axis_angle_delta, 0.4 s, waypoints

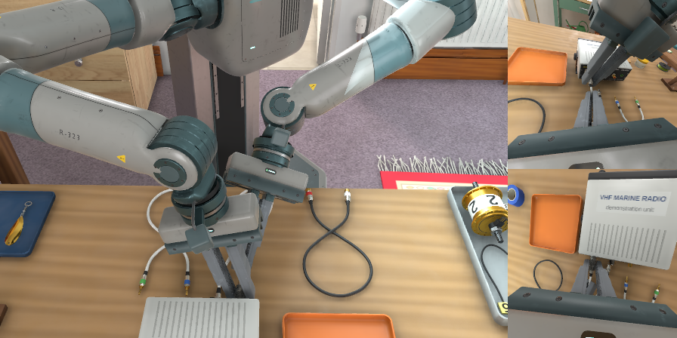R 564 -445 54, 25 12 -96, -62 -74 -26, 17. L 525 -411 50, 44 -70 -57, -64 -68 34, 4. Camera 879 -677 677, -56 46 -69, 63 77 0

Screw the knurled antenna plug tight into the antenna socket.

right position: -0.1 -0.1 0.0; rotation: 0.77 -0.64 -0.01 32.8; gripper: 0.0
left position: 0.0 0.0 0.0; rotation: -0.82 -0.27 0.50 0.1; gripper: 0.0
